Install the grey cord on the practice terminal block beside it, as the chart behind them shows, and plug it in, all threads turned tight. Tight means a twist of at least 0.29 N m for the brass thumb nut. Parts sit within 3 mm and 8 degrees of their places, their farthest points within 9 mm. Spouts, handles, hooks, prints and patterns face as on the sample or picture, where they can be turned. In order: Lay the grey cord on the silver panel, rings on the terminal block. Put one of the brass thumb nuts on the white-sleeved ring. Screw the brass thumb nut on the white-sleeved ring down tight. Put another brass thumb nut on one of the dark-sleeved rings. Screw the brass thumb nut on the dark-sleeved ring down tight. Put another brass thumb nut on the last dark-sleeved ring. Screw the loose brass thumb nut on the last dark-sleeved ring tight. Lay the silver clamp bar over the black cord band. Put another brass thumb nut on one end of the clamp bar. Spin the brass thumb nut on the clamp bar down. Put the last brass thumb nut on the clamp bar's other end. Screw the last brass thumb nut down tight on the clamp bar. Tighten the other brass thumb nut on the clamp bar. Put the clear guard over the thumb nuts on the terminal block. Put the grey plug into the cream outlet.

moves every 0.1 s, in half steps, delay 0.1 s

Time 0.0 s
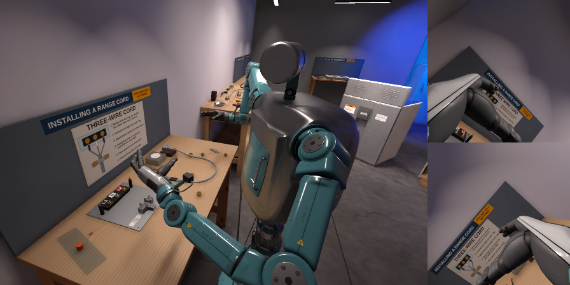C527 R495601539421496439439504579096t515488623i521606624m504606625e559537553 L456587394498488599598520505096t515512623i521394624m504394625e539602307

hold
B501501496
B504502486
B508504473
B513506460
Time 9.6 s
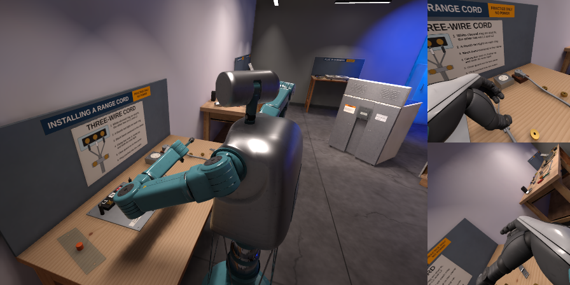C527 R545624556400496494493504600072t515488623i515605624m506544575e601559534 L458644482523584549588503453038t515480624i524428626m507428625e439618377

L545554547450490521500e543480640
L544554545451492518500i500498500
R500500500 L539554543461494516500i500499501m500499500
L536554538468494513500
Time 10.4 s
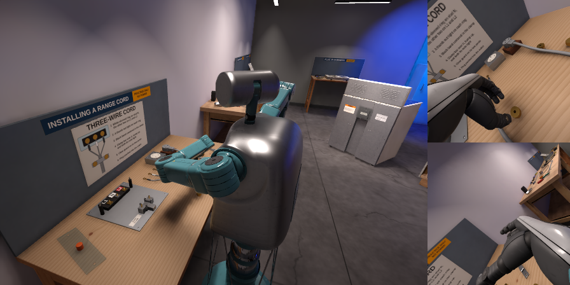C527 R545624556400496493493504600072t515488623i515605624m506544575e601559534 L472667496501600502592500461035t515478624i524428626m507428625e460615419

L509520510
hold
hold
hold
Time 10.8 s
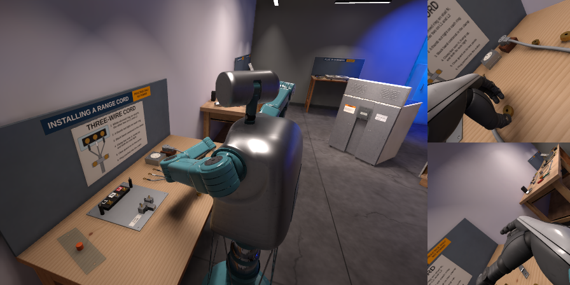C527 R545624556400496493493504600072t515488623i515605624m506544575e601559534 L474670498500600500592500461035t515478624i524428626m507428625e464617422

hold
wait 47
L499506498
L498510499500498500500
L495516497e507516496
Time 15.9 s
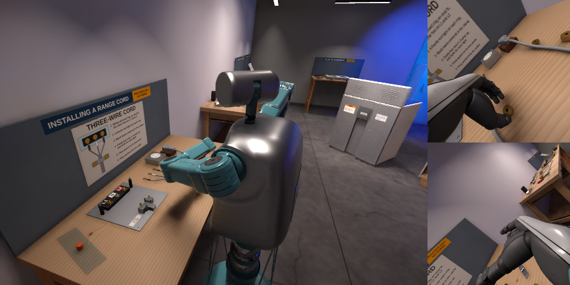C527 R545624556400496493493504600072t515488623i515605624m506544575e601559534 L474671497501600500592500461035t515478624i524428626m507428625e464617422

L498518499e508522493
L498520499e510522493
L498520499e509518495
L500518500e508514498
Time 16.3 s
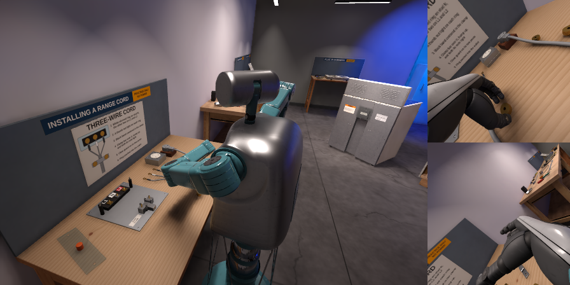C527 R545624556400496493493504600072t515488623i515605624m506544575e601559534 L473675497501600500592499461035t515478624i524428626m507428625e465621421

L500514500
L500506500
hold
hold
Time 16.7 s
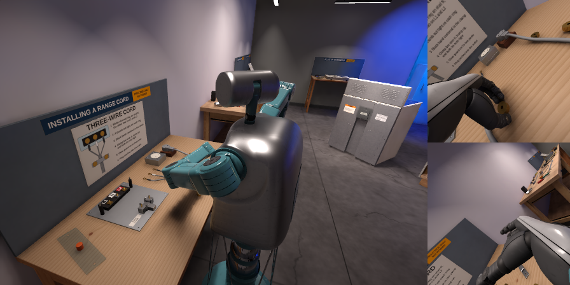C527 R545624556400496493493504600072t515488623i515605624m506544575e601559534 L473677497501600500592500461035t515478624i524428626m507428625e466623420

Lt500495500i500506500m500505500
hold
Lt500495500i500506500m500505500
Lt500495500i500506500m500505500
Lt500495500i500506500m500505500
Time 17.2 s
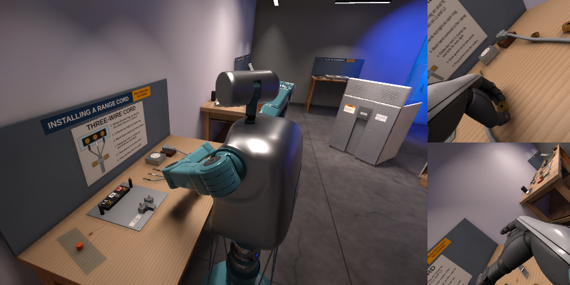C527 R545624556400496493493504600072t515488623i515605624m506544575e601559534 L473677497501600500592500461024t515473625i524434626m507434625e466623420

Lt500495500i500506500m500505500
Lt500501500i500501499m500505500
Lm500503500
Lt501492498i499506499m500502499
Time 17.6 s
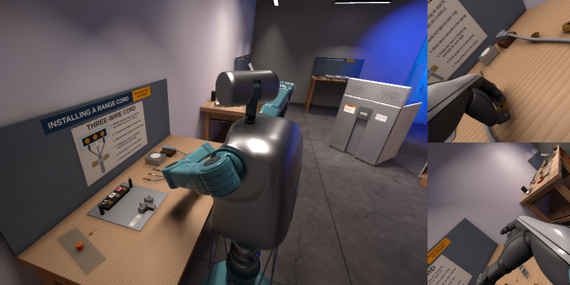C527 R545624556400496493493504600072t515488623i515605624m506544575e601559534 L473677497501600500592500461019t515473625i524438626m507439626e466623420

Lt501484496i499508498m500503498
hold
Li498508497m499504498
Lt502488497i498508498
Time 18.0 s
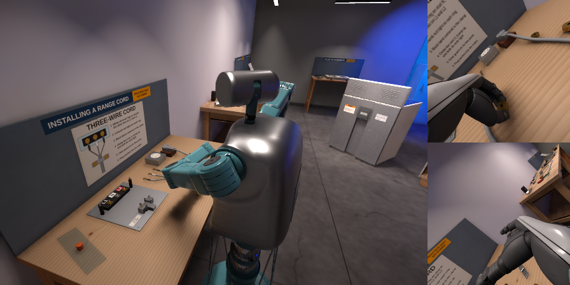C527 R545624556400496493493504600072t515488623i515605624m506544575e601559534 L473677497501600500592500461017t515470624i525438626m507439625e466623420

hold
Lt502487497
hold
hold
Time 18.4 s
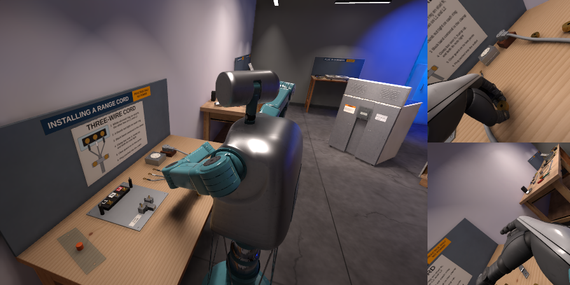C527 R545624556400496493493504600072t515488623i515605624m506544575e601559534 L473677497501600500592500461016t515470625i524438626m506439625e466623420

Lt502487496i499509497
Lt502486496i499510497
hold
Li498510497m500505498
hold
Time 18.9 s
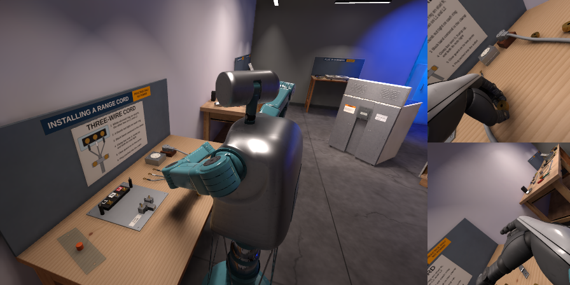C527 R545624556400496493493504600072t515488623i515605624m506544575e601559534 L473677497501600500592500461016t515470625i525439626m506439625e466623420

Lt502485496
hold
Li498511496
Lt502484495
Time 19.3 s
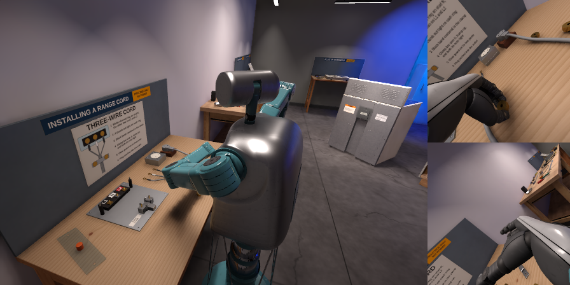C527 R545624556400496493493504600072t515488623i515605624m506544575e601559534 L473677497501600500592500461016t514470625i525439626m506439625e466623420

hold
hold
Lt503483495
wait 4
L500494500
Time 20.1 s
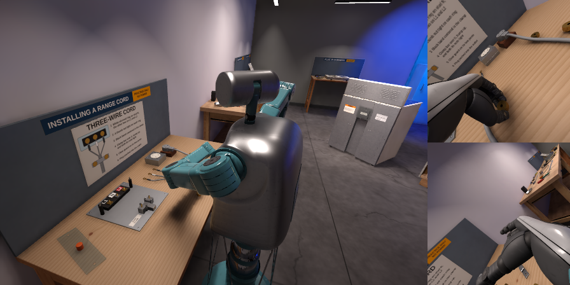C527 R545624556400496493493504600072t515488623i515605624m506544575e601559534 L473677497501600500592500461016t514470624i525439626m506439625e466623420

L500488500
L500478500
L500470500
L500468500
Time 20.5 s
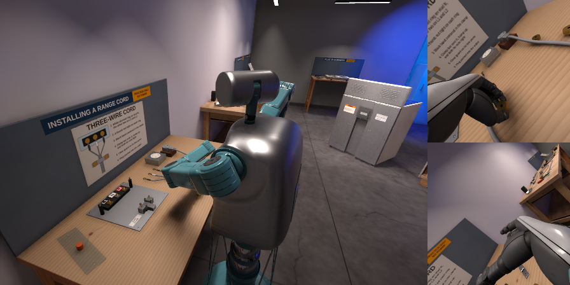C527 R545624556400496493493504600072t515488623i515605624m506544575e601559534 L473674497501600500592500461016t514470625i525439626m506439625e466622420

R498502499502498499500t500503501i500492502 L499468498t504483495i497512496
R483506490512492499500t500508502i500486502 L495460491501500502500
R465512481525486499500t500511501i500484497 L489450478501500504500
R448518471537478498500t500512501i500488494 L484444459502498506500e460478476
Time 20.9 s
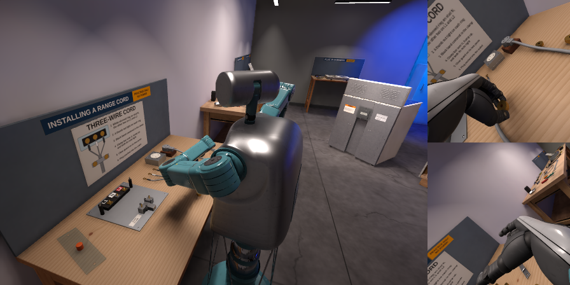C527 R543625554401497489489498599061t515493624i515594626m506544575e601560535 L472666496500600501592501461016t515470625i524439626m506439625e464620420

R438522464545474497500t500509498i500490487 L477442442505498509500e442462467
R430524460549470496500t500509493i501489486 L468452424505498511500e436466450
R428524459551468496500t500511486i501490489 L460466412505498511500e439482432
R428524459553468495500t500511484i500497495 L455480403505498511500e444494421
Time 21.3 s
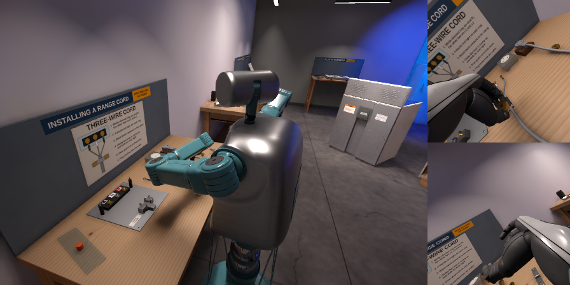C527 R530630546405506470470467589038t516507621i516578611m506544575e600570539 L466655483493600505592508463016t515470625i524439626m506439625e453614413

R428524459553470495500t501511488i500499498 L453492403506498513500e450498413
R425524457553470495500t499501500i500496499m500500499 L448498413506498513500e457496415
R427524457553468495500t500506503i502488497m500500497 L441498427505498511500e463490417
R427524457553468495500t500502498i500498500m500499500 L435498433505498511500e469488413
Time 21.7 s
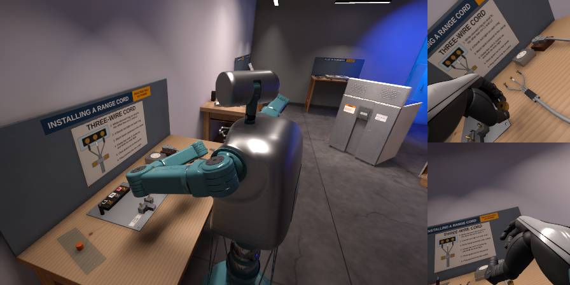C527 R514636536414524455451438561027t516517610i517573607m506544574e598578541 L456653464484598510592518464016t515470625i524439626m506440625e442613395

R427522457551468496500t501501496m500500501 L429496433506498513500e473484408
R426522455551468496500 L420498434506498513500e478480402
R426522455553470495500t501502499 L408498435506498513500e484478394
R426522455553470495500t500506498i501494498m500500499 L396498428506498513500e496484378
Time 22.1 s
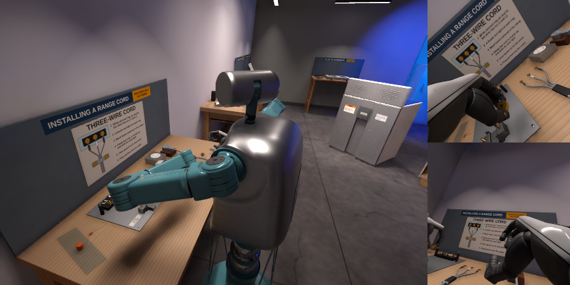C527 R499642527427545449438424521024t516519607i517572607m506544574e594586544 L439652451475596514590528466016t515470625i524439626m506440625e436609376

R426522453551468496500t500502499i500500501m501500500 L386496414506498513500e509480364
R426524453551468496500i500502501m501500500 L381496391507498510500e524470347
R426524453553468495500m500500501 L384496365508498512500e544460335
R428524452553470497500i500501500m499500500 L398498336508498512500e573456329
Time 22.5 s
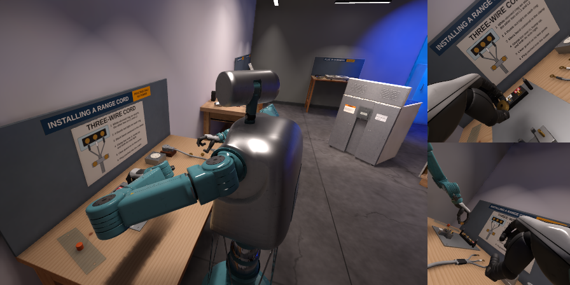C527 R483648517440566455436426478021t517522606i517572608m507544574e587596546 L415651431467593518588537469016t515470625i524439626m506440625e437604348

R427524450553470497500 L417496316508498512500e600450334
R427524448553468495500 L448498307506498513500
R425524451553468495500 L476496309506496513500
R427526450553468497500 L506498326508498512500
